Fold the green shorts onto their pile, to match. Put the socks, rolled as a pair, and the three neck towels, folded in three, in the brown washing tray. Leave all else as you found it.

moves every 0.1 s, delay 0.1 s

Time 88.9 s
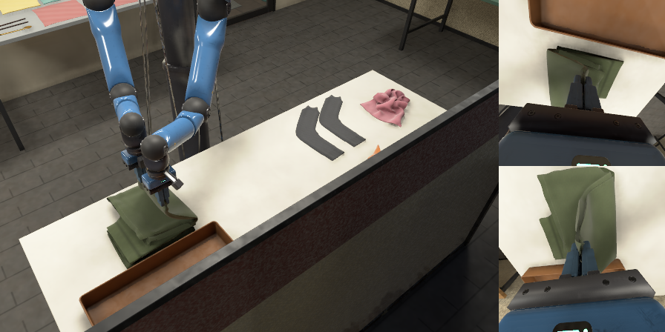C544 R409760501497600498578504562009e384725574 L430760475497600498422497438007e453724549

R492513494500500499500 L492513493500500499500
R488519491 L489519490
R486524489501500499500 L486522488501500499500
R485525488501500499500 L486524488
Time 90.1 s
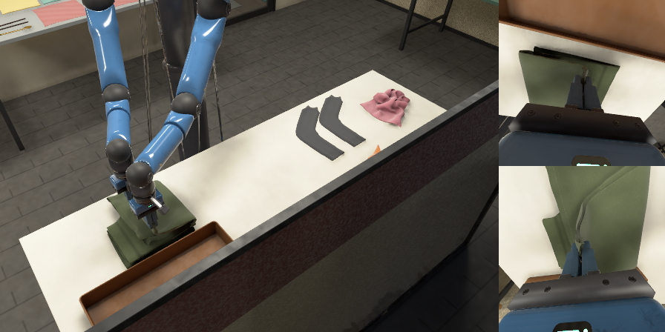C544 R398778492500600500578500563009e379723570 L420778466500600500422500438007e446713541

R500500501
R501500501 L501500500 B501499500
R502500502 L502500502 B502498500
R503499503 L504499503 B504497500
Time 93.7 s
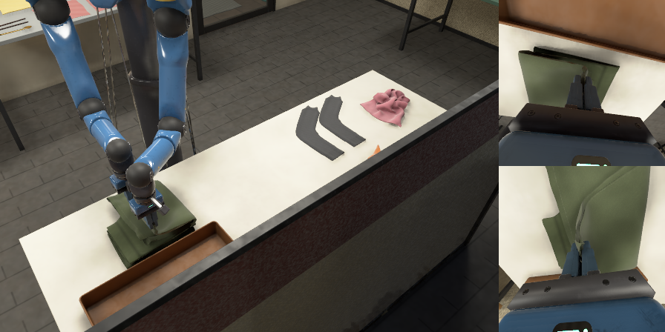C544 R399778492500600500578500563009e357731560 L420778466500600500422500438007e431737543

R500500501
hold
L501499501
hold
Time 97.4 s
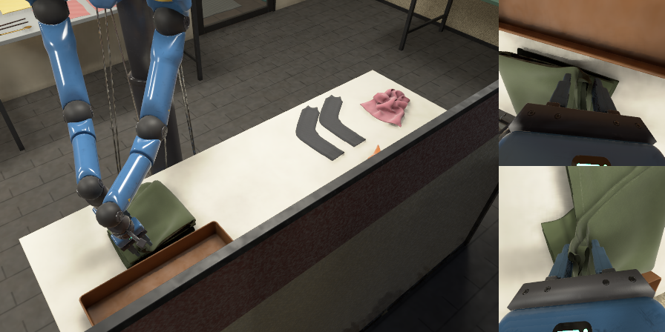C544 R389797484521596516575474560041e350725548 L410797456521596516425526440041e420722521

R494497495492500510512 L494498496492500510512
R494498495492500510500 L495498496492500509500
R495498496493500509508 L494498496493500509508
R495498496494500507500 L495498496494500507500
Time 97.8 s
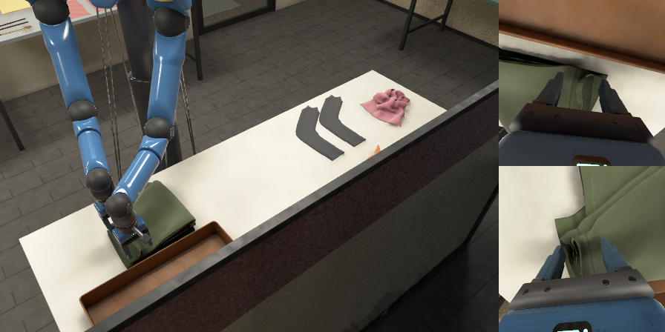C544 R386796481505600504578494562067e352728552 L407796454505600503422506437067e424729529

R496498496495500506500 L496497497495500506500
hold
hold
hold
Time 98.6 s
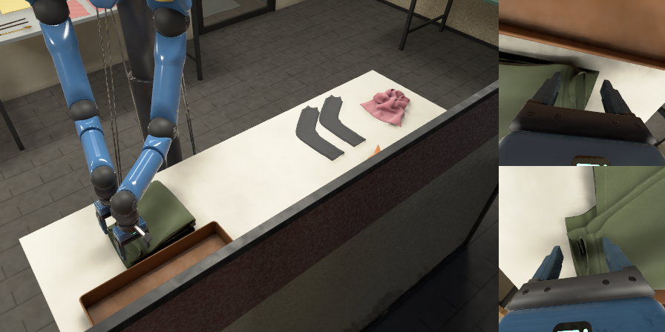C544 R383797479496600497578505562075e352729554 L404797453497600497422495437075e425731532

R485506489 L485506490
R482504486499500500500 L482504487
R480502484498500501500 L480502484499500501500
R478499483498500502500 L479499482498500502500
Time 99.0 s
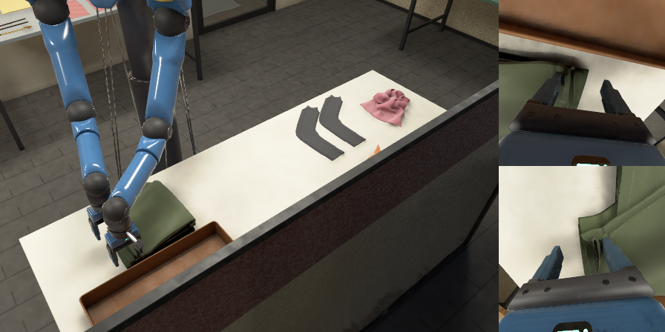C544 R376800475496600497578506562075e351727550 L397800448496600497422495437075e421726526

R482492485499500502500 L481491485498500502500
R487484490499500502500 L486483489498500502500
R491478496 L492478496
R493475503 L495476502
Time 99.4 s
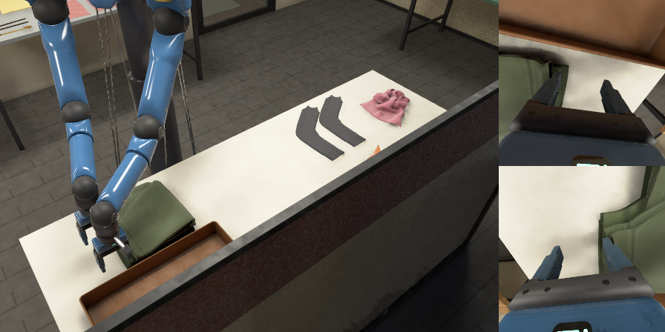C544 R368797468493600495578509562075e348725547 L389797442493600495422491438075e417720519

R493475507 L495476505
R491477510 L494477506
R489480512 L494479507
R489482514 L494481508
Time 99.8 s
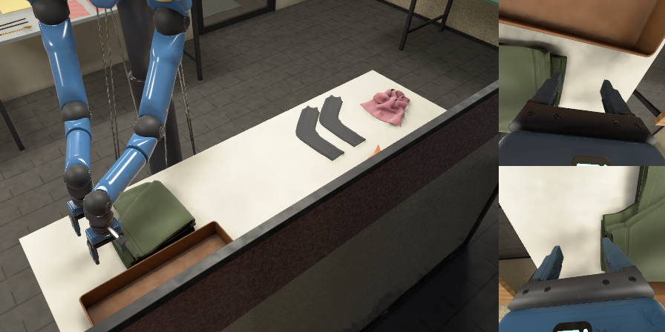C544 R365786471493600494578509562075e346728551 L387786443493600494422490438075e417722522

R489483516 L494483509
R489485518 L494485511
R489487519 L495487512
R490489519 L496488512
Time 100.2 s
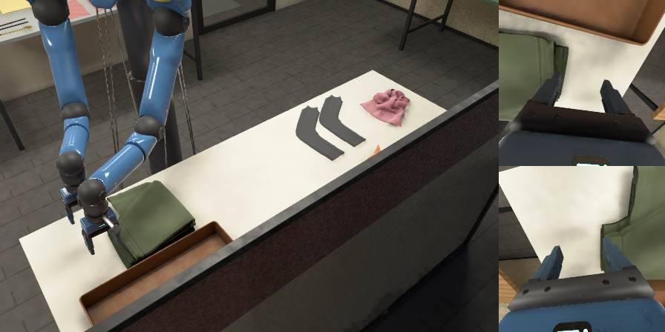C544 R360779478493600494578509562075e343733557 L384779447493600494422491438075e416725526

R492491517 L497491511
R494493515 L497493510
R496497509
hold
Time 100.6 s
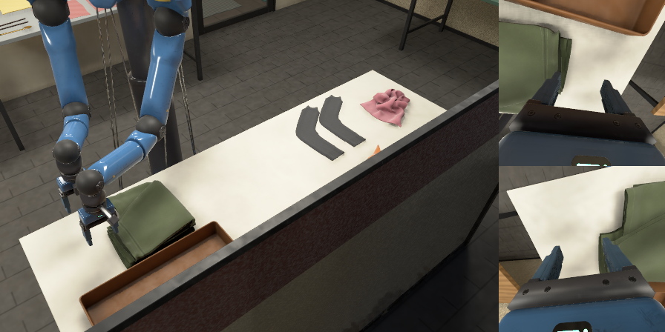C544 R356774485493600494578509562075e341736563 L383774452493600494422491438075e416727529

L500500500
hold
hold
hold
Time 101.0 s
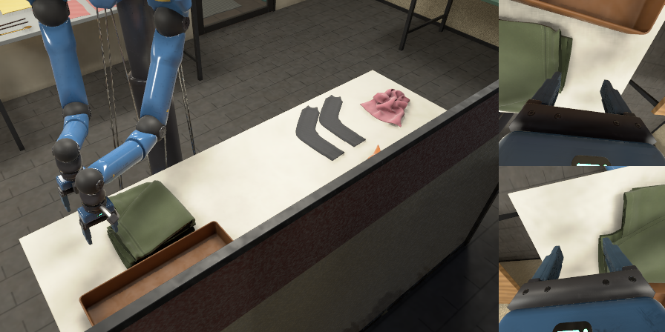C544 R356774486493600494578509562075e341737564 L382774452493600494422491438075e416727529

B499501502
B495505510
B489510520
B482516530
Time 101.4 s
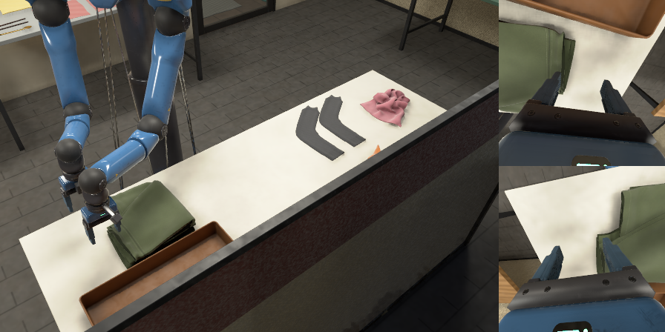C544 R359775486493600494576509564075e342737564 L387775453494600494424491436075e418727530

B477521539
B472525548
B468528556
B464530561
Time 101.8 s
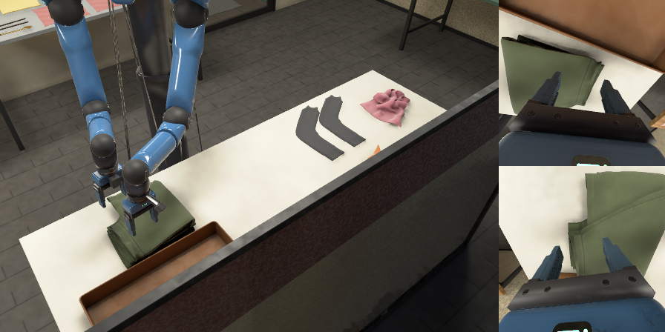C544 R388775492494600493567509573075e358737567 L419775463494600493433491427075e438727542

B462532566
B460533569
B459534570
B459534570
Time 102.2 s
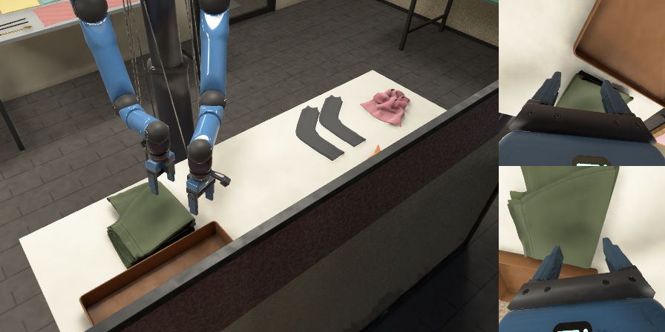C544 R428775509495600492551509585075e384737576 L465775487495600492449491415075e467727567

B460534568
B462532564
B466529559
B470526553
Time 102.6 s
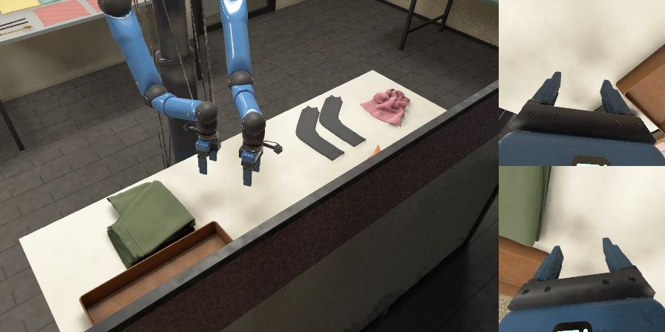C544 R465774535496600491533510594075e408737591 L506774520497600491467491406075e491727599

B474523545
B479518536
B486513527
B492508516
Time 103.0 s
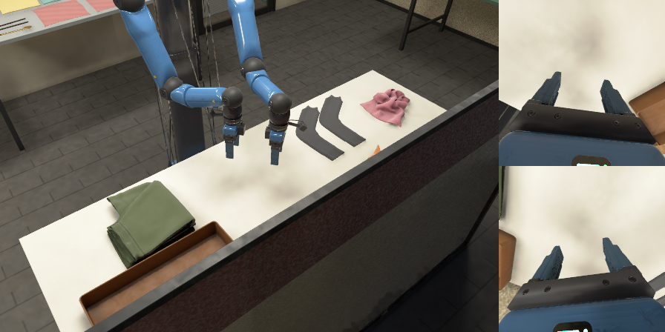C544 R485774554498600491521510597075e423737603 L527774545498600491480490403075e503727624

B497504507
B501506508
B504514518
B506523530
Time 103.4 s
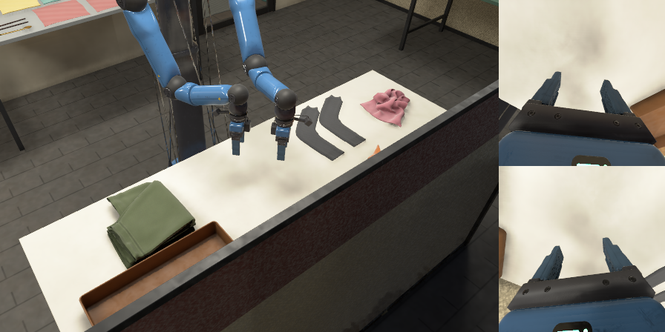C544 R490774557499600491517509598075e427737606 L532774550499600491483491402075e507727630

B508532542
R506499504 B509540552
B510547561
B511551567
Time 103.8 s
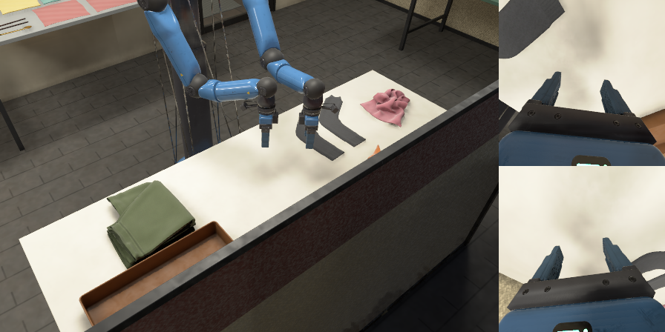C544 R521774571500600491503509600075e448737610 L564774570500600491497491400075e524727643

B512554572
B512556575
B511557576
B511556575
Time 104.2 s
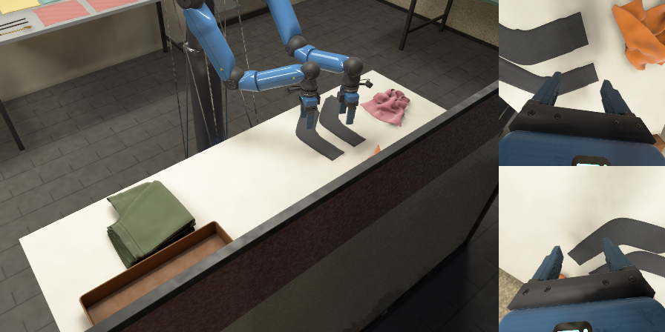C544 R565775601502600491481509598075e484737623 L607775609502600491519491402075e551727672

B511553571
B511549565
B510544558
B508536549
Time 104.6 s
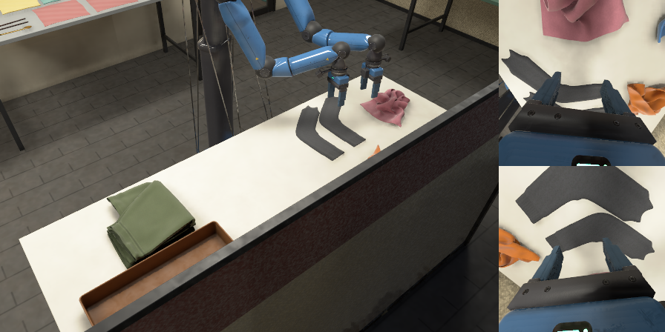C544 R599775640503600491461509592075e516737643 L638775656503600491539491408075e571727706

B506528538
B505519526
B503510514
hold
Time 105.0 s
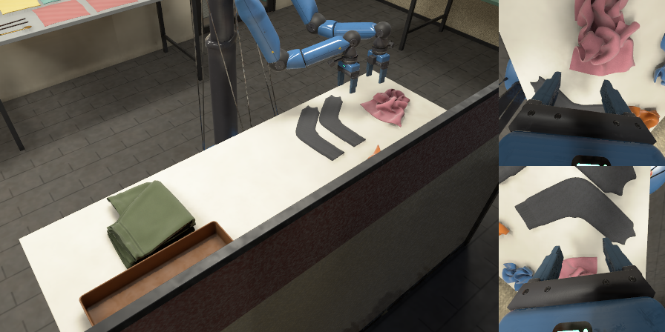C544 R612774660504600491452510587075e532737658 L649775681504600491548490413075e579727726

hold
hold
hold
hold
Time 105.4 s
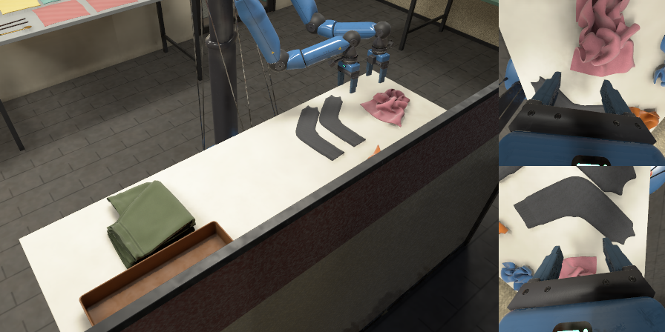C544 R611774659504600492452509587075e532737659 L649774680505600492548491413075e579727727

hold
L500500501
hold
hold
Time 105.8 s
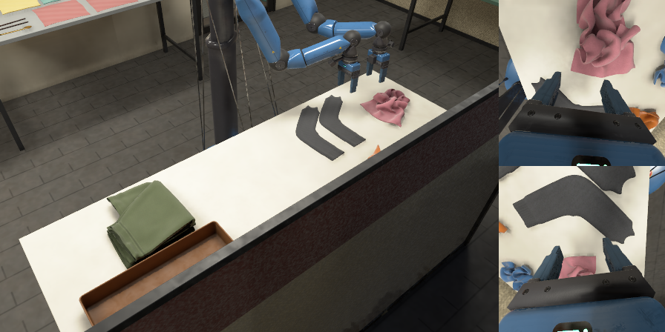C544 R612774660504600492452509587075e532737659 L649774681505600492549491413075e579727727

hold
R499501498 L497501500500497500500
R498501495500500500497 L493502500500494500497
R497502493500499500500 L491502499500492501500
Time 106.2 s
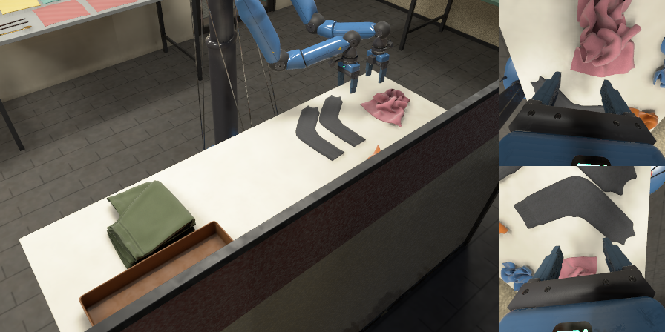C544 R611775659504600492452509587075e532737658 L648775681505600492551491415075e579728727

R497502492 L490501498500491501500
R497503491 L489502497500490500500
R496503490501499500500 L488503497500490500500
R496503490 L488503497500489501500
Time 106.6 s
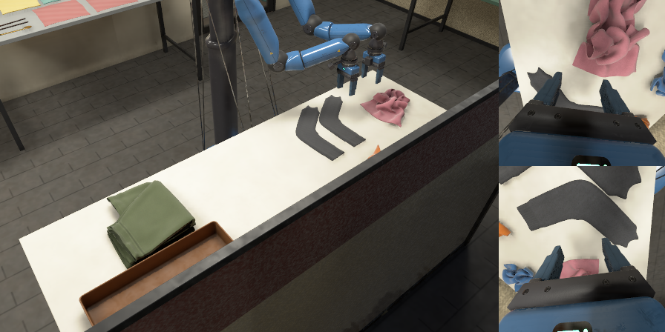C544 R610776656504600492451509587072e531737657 L644776680505600493563491423072e575730728

R496503489500499501497 L487503498500488501497
R496503489 L486504498500487501500
R496503488 L485504497500486501500
R496504487501499500500 L484504497500486501500
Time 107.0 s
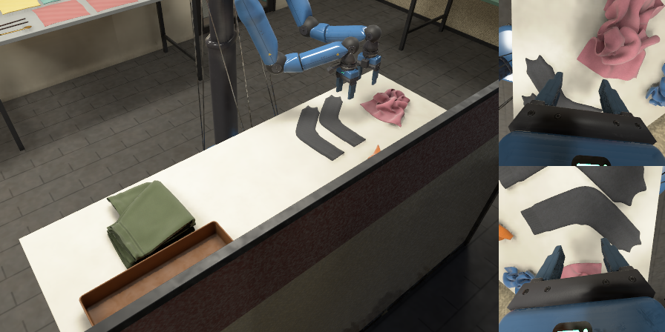C544 R608777651504600493449508586069e529738655 L638777679505600494576492436069e571732728

R495504486501499500496 L484504497500485500496
R495504486500499500500 L483504497500485500500
R495504486500499500500 L482504496499484501500
R494504485501499500500 L482504497499483501500
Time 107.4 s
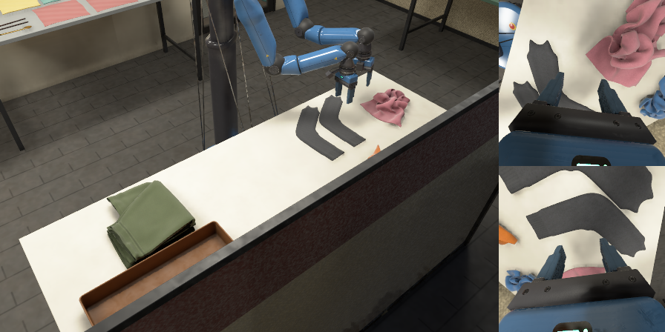C544 R607779645504600494448507585065e527739653 L631779677506600495589492455065e566735729

R494505485501499501496 L482505497500483501497
R495505485500498501500 L482505496500483501500
R495505484 L481505496500483501500
R494505484500499500500 L480505496500483501500
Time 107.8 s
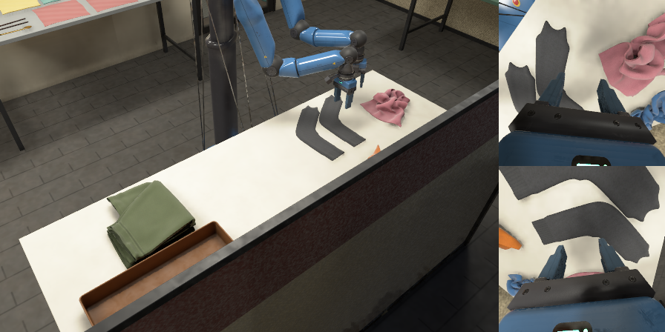C544 R604781638503600495446506584061e525739651 L623781676506600496598493480062e561737731

R494505484501499500496 L479505496500482501495
R494505483501499500500 L480505496500481501500
R494505483500499501500 L480505496500481502500
R494505484500498501500 L480505497499482502500
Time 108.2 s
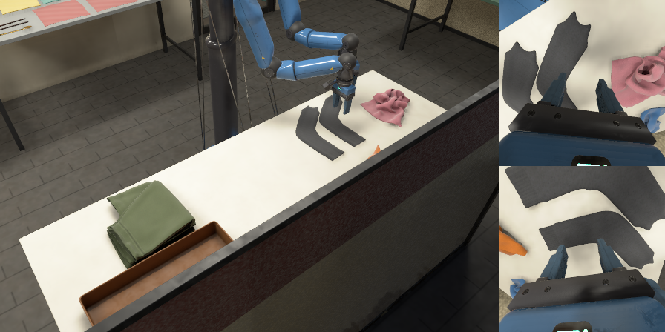C544 R602784631503600496445505583057e523740649 L614784674506600498599495509057e556739732

R495504483500498500496 L479505496499482501496
R494505483501499500500 L479505496500482501500
R494505484 L480505496500482501500
R494505484500499500500 L480505497500482501500
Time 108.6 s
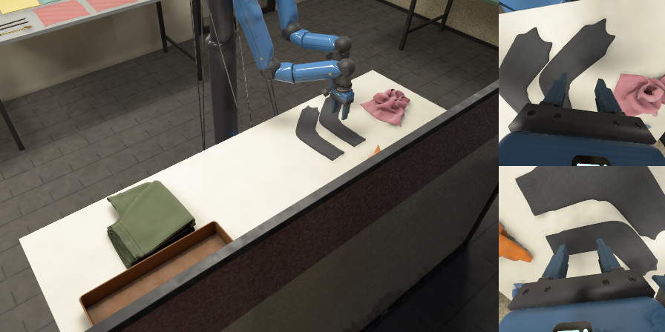C544 R599786623502600497443503582053e522740647 L605786672505600499593496536053e552740733

R494505484500498501496 L480505496500482501496
R494505484 L481505496500482501500
R495504485500499500500 L482505497500483501500
R495504485501499500500 L482505497499484501500
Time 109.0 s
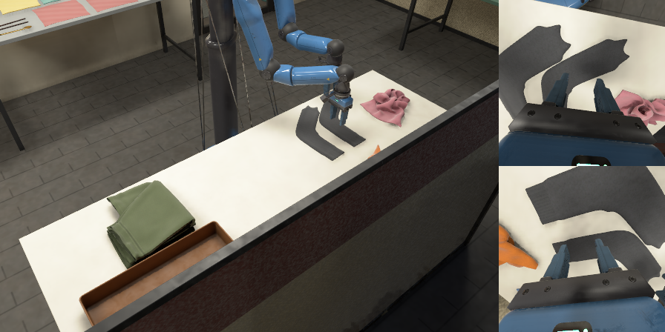C544 R597789616501600498441503581049e522740645 L596788671504600500580497560049e548741735

R495504485501499500496 L482504496499484501497
R495504486500499500500 L482504496500484501500
R495504487 L483504497500485501500
R496504487500499501500 L484504497500486501500
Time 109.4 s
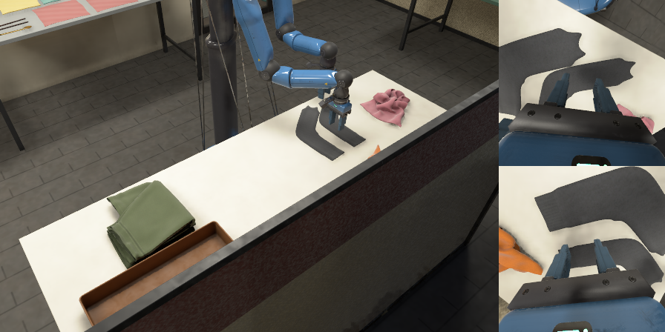C544 R594791610501600499440502580045e521740643 L588790669503600500563498578046e545742736

R496503487 L485504497500486501497
R496503489500499500500 L486504497500487501500
R496503490501499500496 L487503497499488501500
R496503490 L487503498499489501500
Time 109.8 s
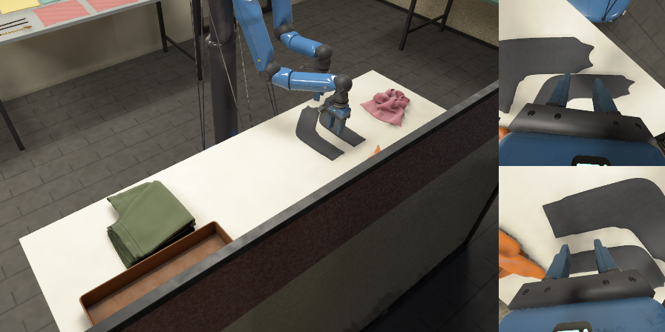C544 R593792604501600499439501579045e521740641 L582792668501600500546499589043e543743737

R496503490500499500500 L488503498500489501500
R496503491 L489502498500490501500
R497502492 L490502498500491500497
R498502493 L491502498500492500500
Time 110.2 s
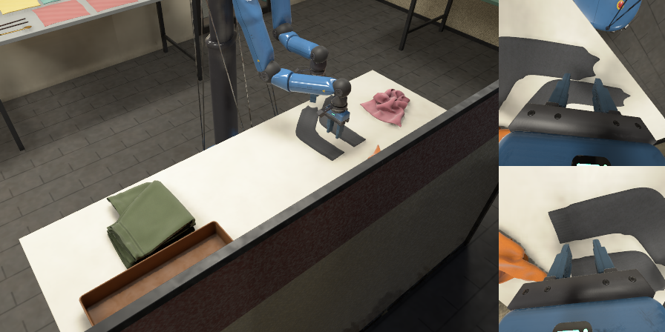C544 R591794600501600500438500578041e521740640 L577793667500600500531500595043e542743738

R498502494500499500500 L492502498500493501500
R499501496 L495501499
L498500500500499500500
R500499500
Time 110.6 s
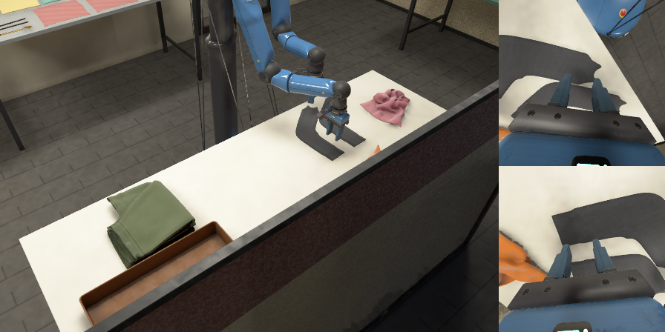C544 R590794598500600500437500578041e521739639 L574794666500600500523500597040e541743738

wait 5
R500500501
hold
hold
hold
R499503498 L500503498
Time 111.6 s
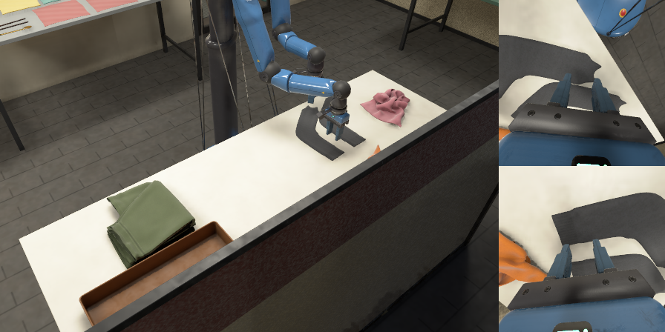C544 R590794598500600500437500578041e521739639 L574794666500600500523500597040e541743738

R498507496500501501500 L500507495
R498510494 L500510493
R497512493500501500500 L500512493
R497514493 L500514494
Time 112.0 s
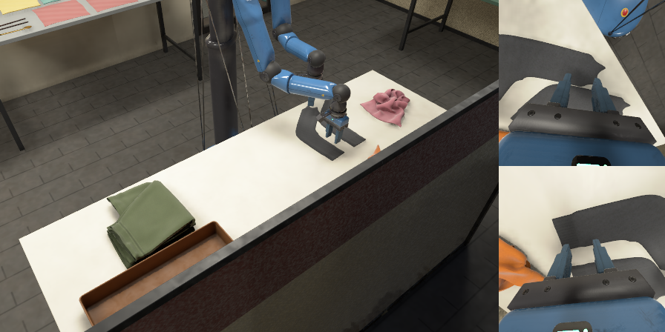C544 R590798596500600500438500579041e522739638 L574798664500600500523500597040e541743737

R497515494500501500500 L500516494499501500500
R498516496500501500500 L500516496
R499516498500501500500 L500516497
R499515499 L500515498
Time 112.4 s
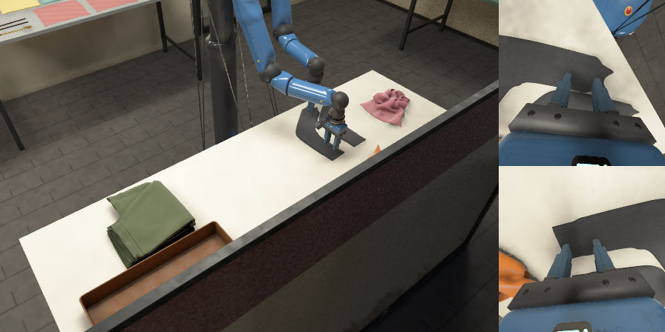C544 R589805594500600500439499579041e522739637 L574805662500600500524500597040e542742735

R499514500 L499514500
R500511500 L499511501
R500508500 L500509501
R500505500 L500505500
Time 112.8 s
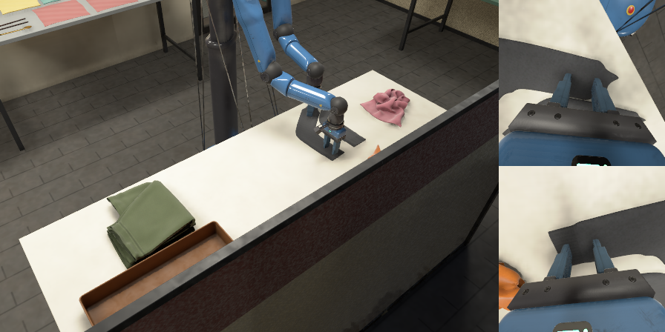C544 R589810594500600500440500580041e523738637 L574811662500600500524500597040e542742735

hold
R499501500500500500497 L500501500
hold
hold
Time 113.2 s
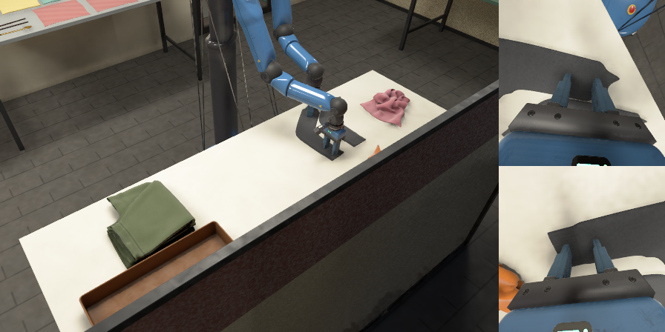C544 R588811594500600500440500580041e523738636 L574811662500600500524500597040e542742734

hold
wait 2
R500500501500500500497 L500501499500500500495
R499500502500500500492 L499501498500500500490
R499501502 L499501498
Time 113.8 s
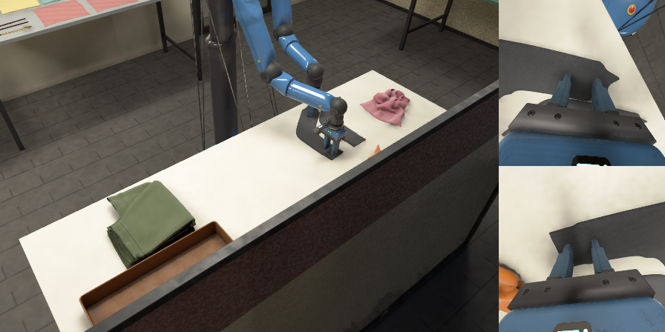C544 R588811594500600500440500580035e523738637 L574811661500600500524500597040e542742734

R499501502500500500496 L499501498500500500490
R498501502 L500501498500500500490
R498501502500500500495 L500501499500500500492
R498501502 L499501498
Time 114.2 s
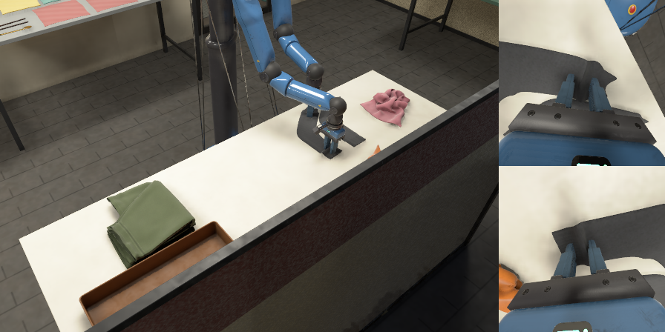C544 R588811595500600500440500580026e522739637 L574811660500600500524500597030e543742733

R499501502500500500496 L499501498500500500490
R499500502 L500501498
R499500501501500501495 L500501498500500500492
R499501502 L499501497
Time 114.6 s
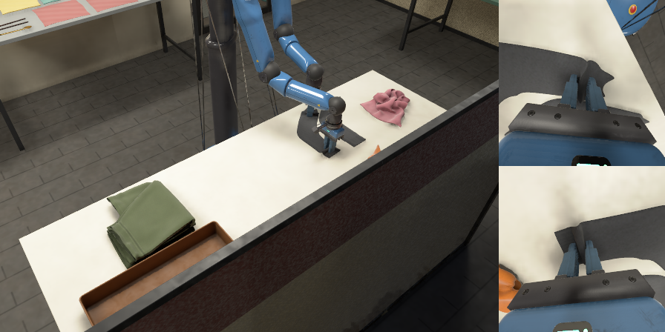C544 R587811596500600500440500580018e521739638 L574811660500600500524500597020e543742733

R499501502500500500494 L499501497500500500494
R497500503500500500494 L499501496500500500494
R496501504500500500495 L499501496
L499501497
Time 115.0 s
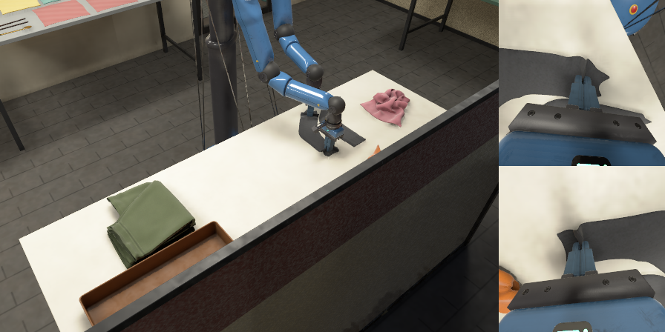C544 R586811596499600500440499580004e520740638 L573811658500600500524500597004e543741732

hold
hold
hold
R500493500 L500494500
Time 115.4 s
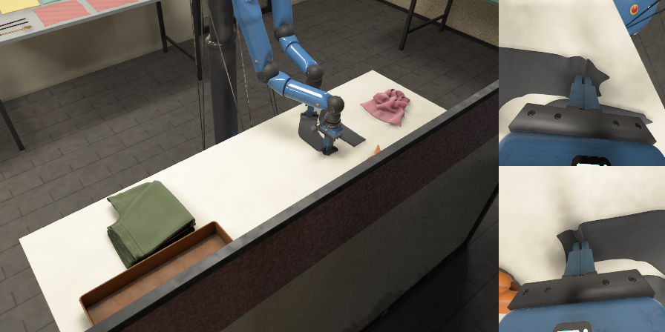C544 R586811597500600500440500580003e519740639 L573811658500600500524500597004e543741731

R501486501 L500486500
R502481501 L502481501
R503479502 L503479503500501500500
R504479503 L504479504
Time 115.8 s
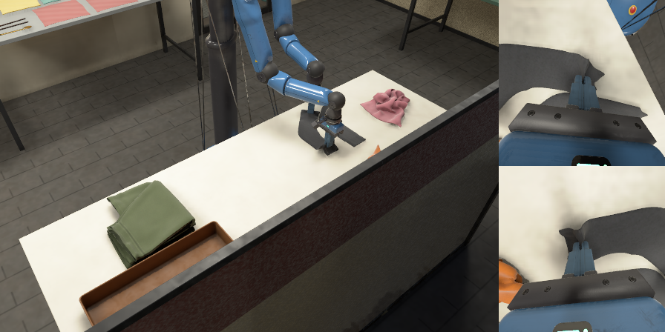C544 R586805597500600500440500580003e519740640 L574805658500600499524501597004e543742732

R506480505 L506480505501501501500
R508483506 L509483506
R510487508 L512487508500501500500
R515489512500501500500 L517490513
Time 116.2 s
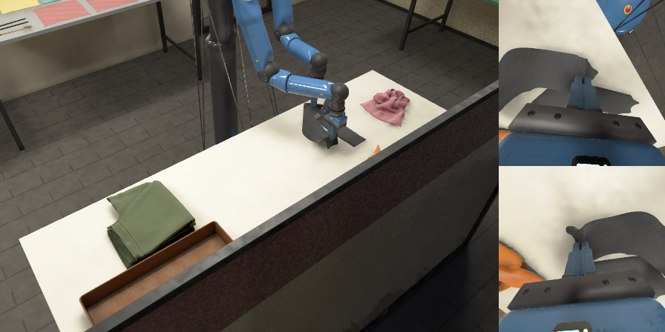C544 R589797600500600500440500580003e520740640 L577797660499600500526500597004e544742733

R520491516 L522491517
R522494519500501500500 L524494519500501500500
R523497519 L524497520
R521502518500501499500 L523503519501501500500
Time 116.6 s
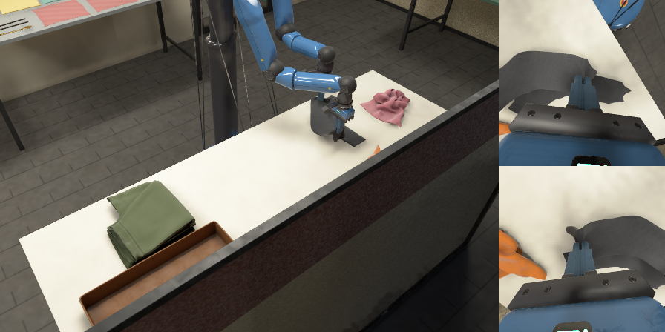C544 R598794607499600500441500581003e525738640 L586794668499600499527501596004e545742735

R519508516 L521509517
R517514515500501500500 L519513515
R517516513 L517516514500501499500
R514517511 L515518513
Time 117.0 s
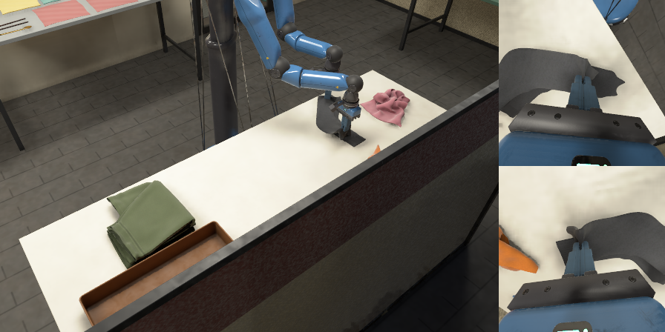C544 R606798614499600500442500581003e531736641 L596798675499600500528500596004e547742738

R512516510500501499500 L514517511
R510515508 L512515508
R509514507 L509514506
R507513505 L506513506
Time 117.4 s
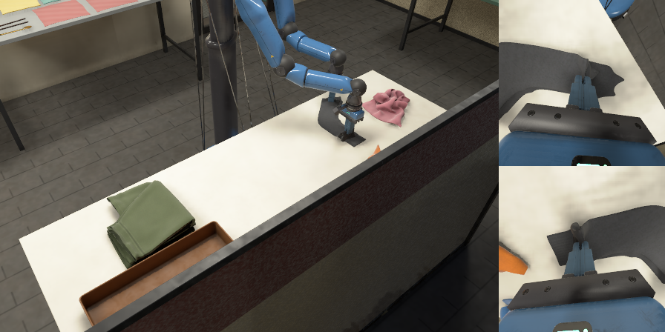C544 R612805618500600500442500582003e536734642 L601805679500600500529500596004e548742739

R505511504 L505511504
R502506502 L503506502
R500502501
hold
